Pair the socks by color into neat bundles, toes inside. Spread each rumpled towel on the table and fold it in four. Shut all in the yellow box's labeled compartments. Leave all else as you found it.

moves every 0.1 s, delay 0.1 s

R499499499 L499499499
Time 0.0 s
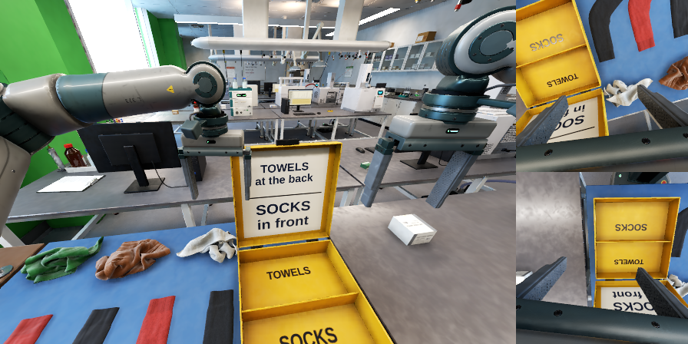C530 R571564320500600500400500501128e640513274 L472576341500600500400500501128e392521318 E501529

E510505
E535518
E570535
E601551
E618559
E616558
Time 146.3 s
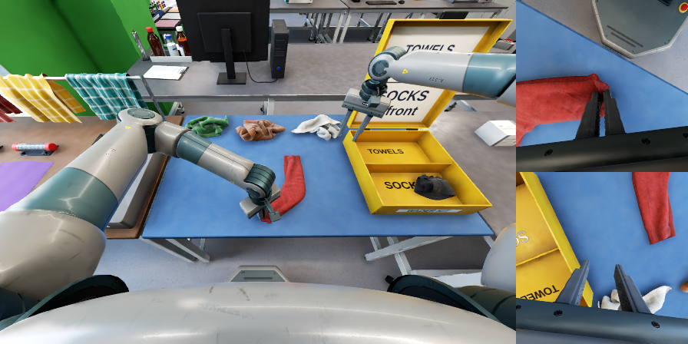C555 R585625377500600500413500549046e633541308 L501667310505600504420506440008e419582334 E500554

hold
hold
hold
L498502498500500501497
hold
hold
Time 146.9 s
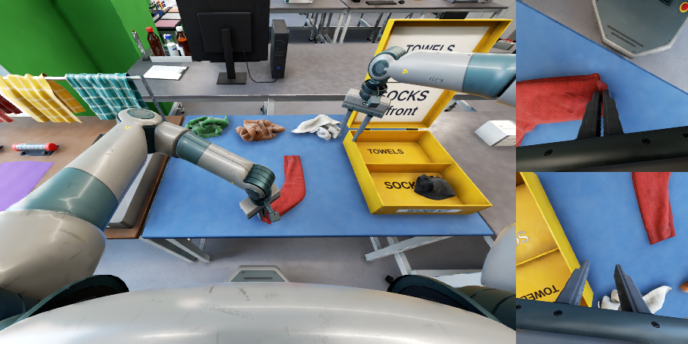C555 R585625377500600500413500549046e633541308 L501667310505600504420506440005e419582334 E500554

hold
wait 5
L500494499498500502500
L501488500496500505500
L503482502494500507500
L505479503493500509500
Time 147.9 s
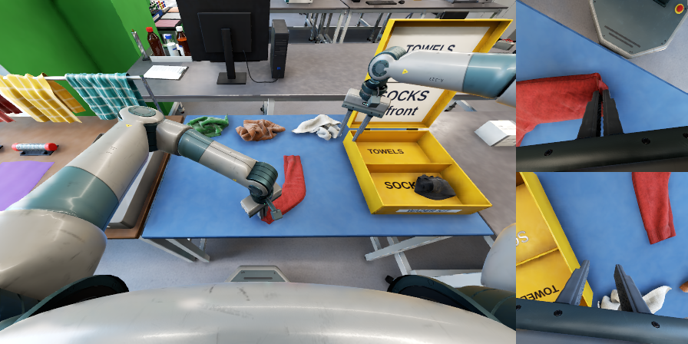C555 R585625377500600500413500549046e633541308 L501664310500600501420501440005e422579335 E500554

L507479504492500509500
L509479505492500510500
L512481508492499511500
L516482511491499512500
L520484515491500513500
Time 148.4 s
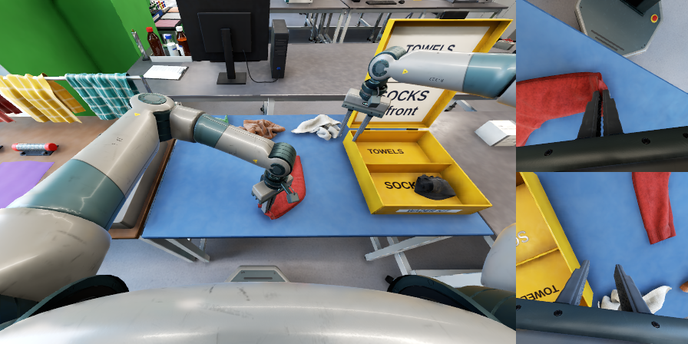C555 R585625377500600500413500549046e633541308 L505656313485598488422481440005e434572338 E500554

R499499499 L524485517490500514500
L526489518491500514500
L525494518491500513500
L523501516492500512500
L520507515492500511500
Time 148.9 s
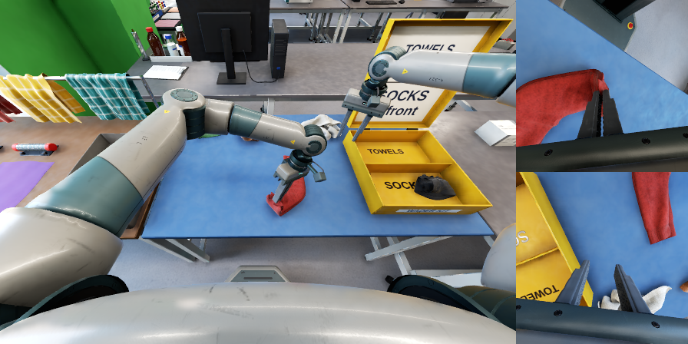C555 R585625377500600500413500549046e632541308 L516652321467591474428458445005e455571336 E500554

L518512513493500510500
L516515512494501508500
L514516511495501507500
L513517509495501507500
L511518508496500507500
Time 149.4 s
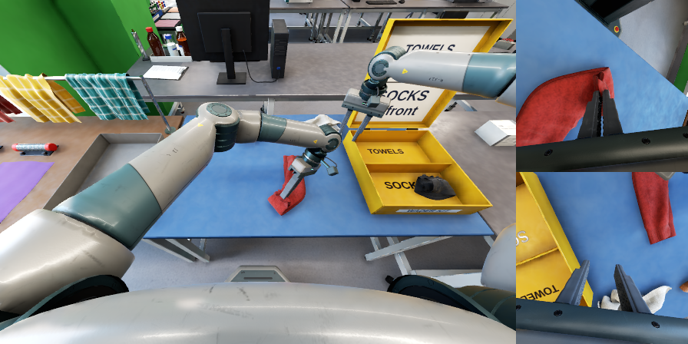C555 R585625377500600500413500549046e632541308 L523658327455582465434443450004e474577330 E500554

L510518506497500506500
L506512504498500504500
hold
L499501500
hold
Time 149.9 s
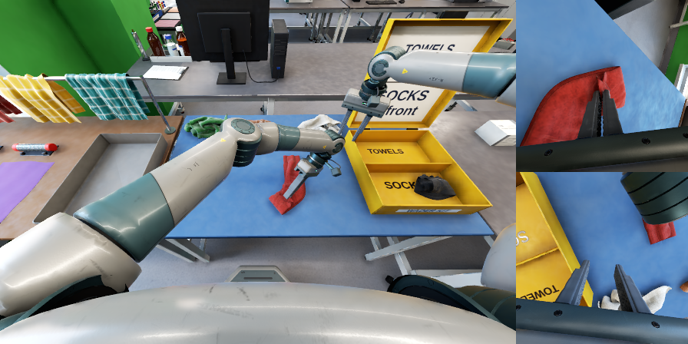C555 R585625377500600500413500549046e632541308 L525663329451578462438438453004e483582324 E500554

hold
hold
L499499499500500500518
hold
hold
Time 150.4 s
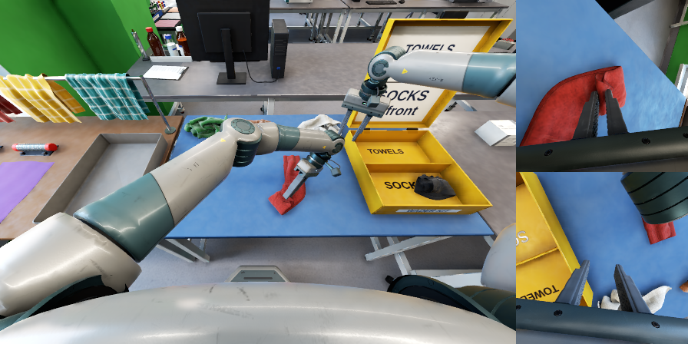C555 R585625377500600500413500549046e632541308 L525663329451578462438438453022e484582324 E500554

hold
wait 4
L505499503503500497500
L512497508505500494500
L516495511507500491500
L516493511507500490500
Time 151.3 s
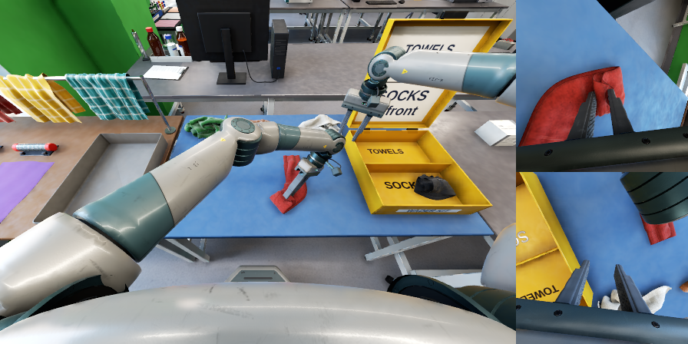C555 R585625377500600500413500549046e632541308 L528663330453581465436441451022e483580325 E500554

L511491509508500489500
L507487505509500488500
L504482503511500486500
L503479502511500485500
L502478501511500485500
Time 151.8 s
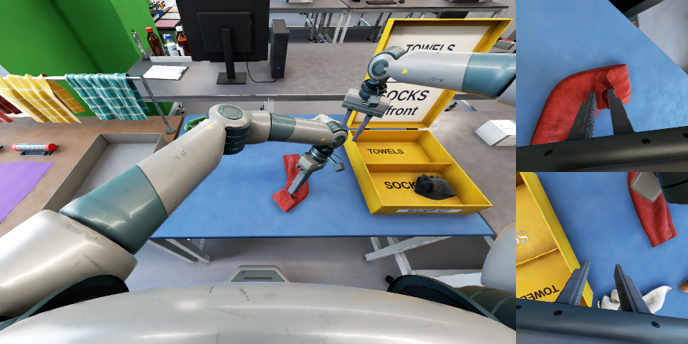C555 R585625377500600500413500549046e632541308 L532658334468592477427460445022e472572332 E500554

L500481499510500486500
L495484495509500487500
L490487492508500488500
L483489487507500489500
L479491484506500490500
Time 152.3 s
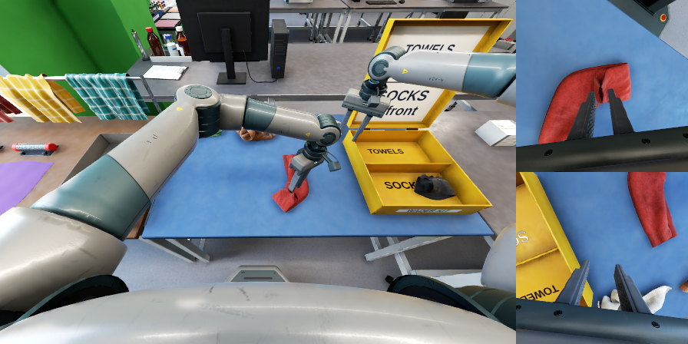C555 R585625377500600500413500549046e632541308 L531651333486599491421483441022e455566337 E500554

L476493482505500492500
L476495481505499493500
L477496482504499494500
L479497483504500494500
L485498488
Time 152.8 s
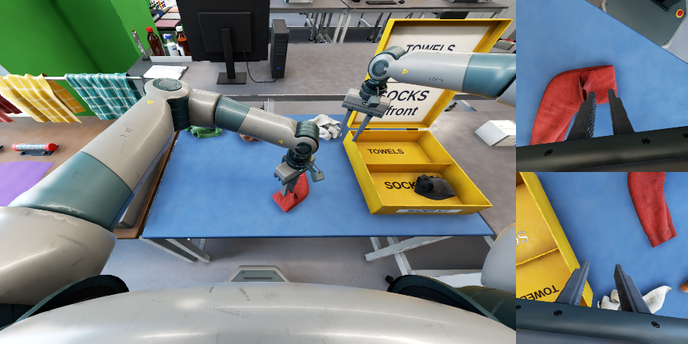C555 R585625377500600500413500549046e633541308 L522649326498600499421498439022e440565339 E500554

hold
hold
hold
L500508499502501497516
L501517498504502495500
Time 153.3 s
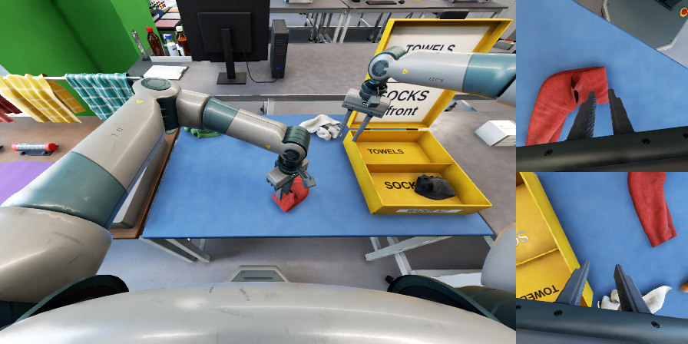C555 R585625377500600500413500549046e633541308 L519649324500600500420501440022e437565339 E500554

L501527498505503493500
L502532499505503492500
L501532500
L500528499e497517497
L500518499501500499500e501510498
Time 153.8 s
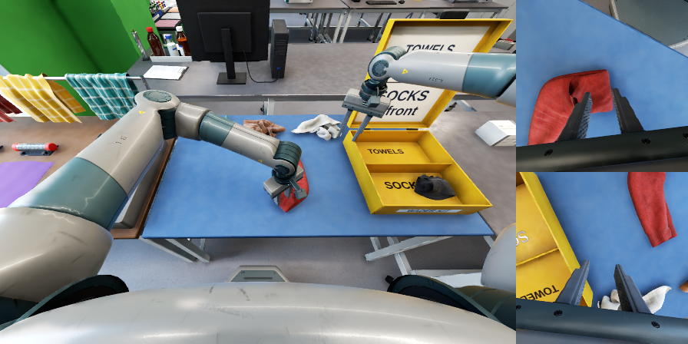C555 R585625377500600500413500549046e633541308 L520661324509599506419511443038e434574337 E500554

hold
hold
hold
hold
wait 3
L499500499
